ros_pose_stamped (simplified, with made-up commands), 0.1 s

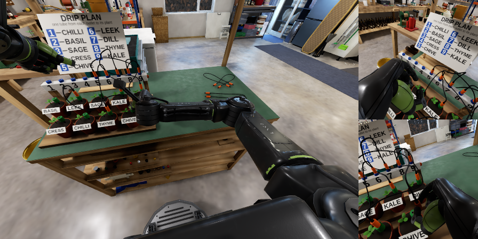R 538 95 150, 47 63 -62, 83 -55 7, 2, tips 17 34 107, 18 56 108, 7 45 63, -11 43 56, -22 42 51. L 565 255 324, 58 -40 -71, -57 -82 0, 11, tips 17 -29 106, 18 -66 108, 6 -43 74, -10 -40 66, -22 -39 59. Base. Camera 100 -15 492, 65 -14 -74, -21 -98 0
right_pose: {position: {x: 0.5378, y: 0.0946, z: 0.1504}, orientation: {x: -0.785, y: -0.441, z: -0.397, w: 0.178}}
right_gripper: {position: 0.0020}
right_thumb: {thumb_x: 0.0175, thumb_y: 0.0336, thumb_z: 0.1065}
right_index: {index_x: 0.0184, index_y: 0.0564, index_z: 0.1083}
right_middle: {middle_x: 0.0067, middle_y: 0.0448, middle_z: 0.0627}
right_ring: {ring_x: -0.0105, ring_y: 0.0430, ring_z: 0.0558}
right_little: {little_x: -0.0220, little_y: 0.0416, little_z: 0.0512}
left_pose: {position: {x: 0.5653, y: 0.2546, z: 0.3237}, orientation: {x: 0.884, y: -0.274, z: 0.361, w: 0.114}}
left_gripper: {position: 0.0109}
left_thumb: {thumb_x: 0.0173, thumb_y: -0.0286, thumb_z: 0.1064}
left_index: {index_x: 0.0176, index_y: -0.0656, index_z: 0.1081}
left_middle: {middle_x: 0.0061, middle_y: -0.0434, middle_z: 0.0744}
left_ring: {ring_x: -0.0100, ring_y: -0.0400, ring_z: 0.0659}
left_little: {little_x: -0.0216, little_y: -0.0394, little_z: 0.0593}
base: {forward: 0.0000, left: 0.0000, turn_left: 0.000}

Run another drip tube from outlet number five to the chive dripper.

right_pose: {position: {x: 0.5436, y: 0.1031, z: 0.1487}, orientation: {x: -0.772, y: -0.448, z: -0.414, w: 0.179}}
right_gripper: {position: 0.0000}
right_thumb: {thumb_x: 0.0181, thumb_y: 0.0403, thumb_z: 0.1031}
right_index: {index_x: 0.0201, index_y: 0.0474, index_z: 0.1025}
right_middle: {middle_x: 0.0067, middle_y: 0.0448, middle_z: 0.0626}
right_ring: {ring_x: -0.0103, ring_y: 0.0425, ring_z: 0.0560}
right_little: {little_x: -0.0214, little_y: 0.0409, little_z: 0.0514}
left_pose: {position: {x: 0.5654, y: 0.2548, z: 0.3237}, orientation: {x: 0.884, y: -0.274, z: 0.361, w: 0.114}}
left_gripper: {position: 0.0111}
left_thumb: {thumb_x: 0.0175, thumb_y: -0.0278, thumb_z: 0.1062}
left_index: {index_x: 0.0176, index_y: -0.0653, index_z: 0.1081}
left_middle: {middle_x: 0.0058, middle_y: -0.0436, middle_z: 0.0737}
left_ring: {ring_x: -0.0100, ring_y: -0.0399, ring_z: 0.0660}
left_little: {little_x: -0.0213, little_y: -0.0395, little_z: 0.0591}
base: {forward: 0.0002, left: 0.0000, turn_left: 0.000}
